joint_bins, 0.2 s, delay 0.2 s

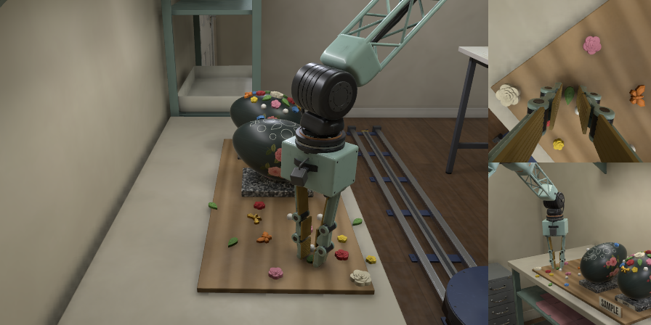R joints -32 58 69 0 53 -15, 856 523 898, 0 0 -100, 74 -67 0, 28. Torso joints 149. Base. Camera 965 1257 1446, 4 -90 -43, -100 -4 -1

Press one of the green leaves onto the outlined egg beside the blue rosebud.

128 128 128 128 128 128 18 128 128 128 128
